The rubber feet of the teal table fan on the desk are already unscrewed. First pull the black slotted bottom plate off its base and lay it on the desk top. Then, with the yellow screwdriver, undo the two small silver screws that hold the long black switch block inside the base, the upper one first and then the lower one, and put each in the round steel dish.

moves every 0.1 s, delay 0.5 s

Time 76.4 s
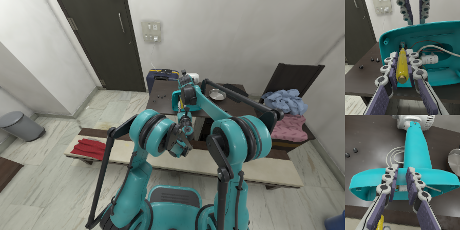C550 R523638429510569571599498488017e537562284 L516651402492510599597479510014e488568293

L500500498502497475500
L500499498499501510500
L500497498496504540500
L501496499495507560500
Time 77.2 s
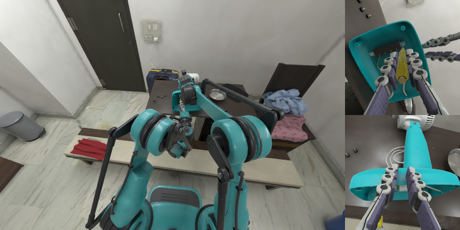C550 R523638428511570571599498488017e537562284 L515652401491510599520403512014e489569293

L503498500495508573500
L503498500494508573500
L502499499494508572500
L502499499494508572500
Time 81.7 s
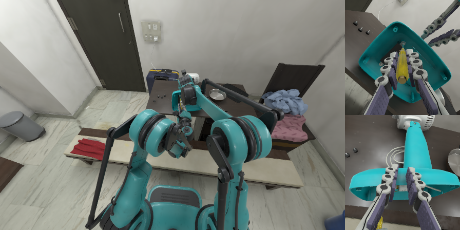C550 R523638428511570571599498488017e537562284 L515651401492511599569429513014e488568292

L502499500495508572500
L502500500495508572500
L501500500495508572500
L501501499494508573500
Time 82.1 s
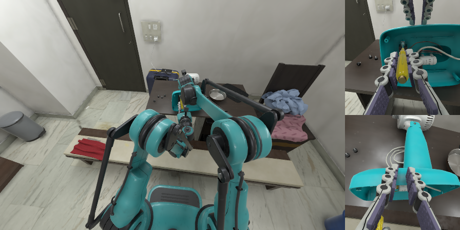C550 R523638428511570571599498488017e537562284 L516651401491511599600503508014e489568292

L500501499494508573500
L500501499494507569500
L500500501496505549500
L500500502498503524500
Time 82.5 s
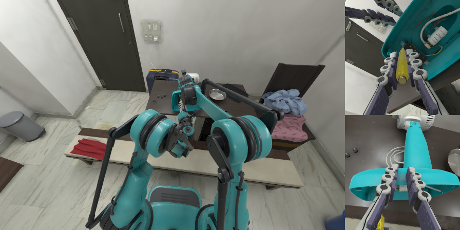C550 R523638428511570571599498488017e537562284 L517651401492511599565576497014e489569292

L500498502501499488500
L499497502504496458500
L499497502505493439500
L499496502506492430500
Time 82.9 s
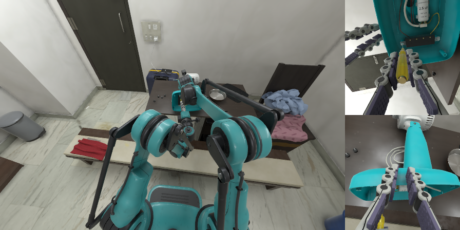C550 R523638428511570571599498488017e537562284 L517652401491511599490599488014e490569293

L498496502506492427500
L497497502506492426500
L497497501506492426500
L497498501506491426500
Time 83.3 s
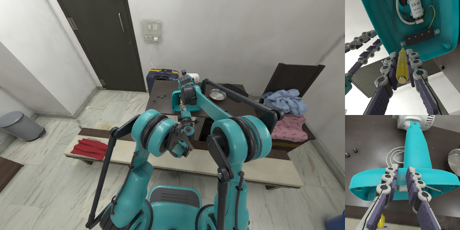C550 R523638429510569571599498488017e537562284 L517652402491511599495599488014e489569293

L497498501506491426500
L497499501506491426500
L496500501505492426500
L496500501505492426500
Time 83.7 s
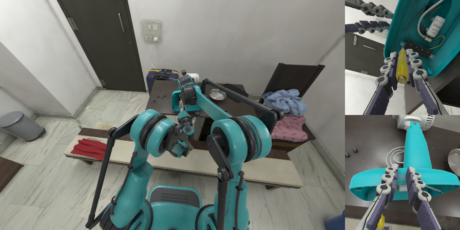C550 R523638429510569571599498488017e537562284 L517651402492511599568573497014e489568292

L497501501505492426500
L498501501505491426500
L498502502505491426500
L499502501505492430500
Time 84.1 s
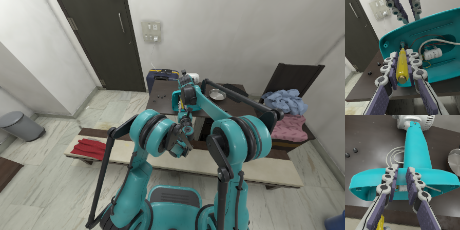C550 R523638429510569571599498488017e537562284 L516651402492510599599489509014e489568293

L499501500503494449500
L499500498501497474500
L500499498498501510500
L500497498497505540500
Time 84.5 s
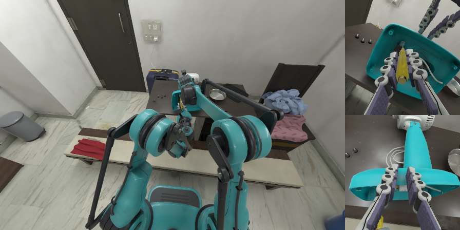C550 R523638429510569571599498488017e537562284 L515651401492510599558419513014e489569293

L501496499496507560500
L501496499495508569500
L502496500494508572500
L502497500494508572500
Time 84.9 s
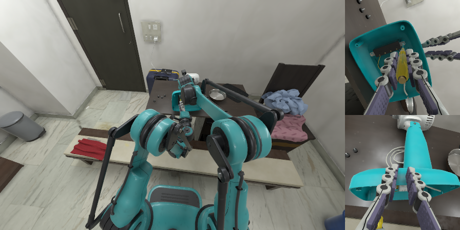C550 R523638429510570571599498488017e537562284 L515652401491511599510401512014e489569293

L502497500495508572500
L502498500495508573500
L503498499495508573500
L503499499494508573500
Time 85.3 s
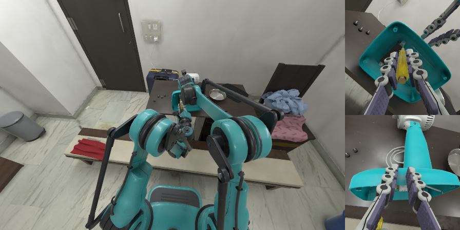C550 R523638428511570571599498488017e537562284 L515651401492511599569429513014e488568292

L503500499494508572500
L502500500494508572500
L501500500495508573500
L501501499495508573500
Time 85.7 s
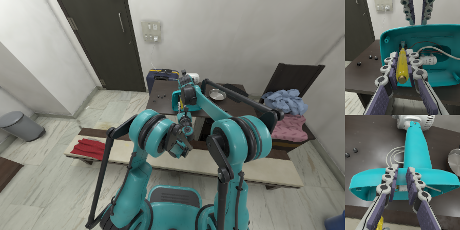C550 R523638428511570571599498488017e537562284 L516651401492511599599493509014e488568292

L500501499495508573500
L500501499495507569500
L500500501496505550500
L500500502498502524500
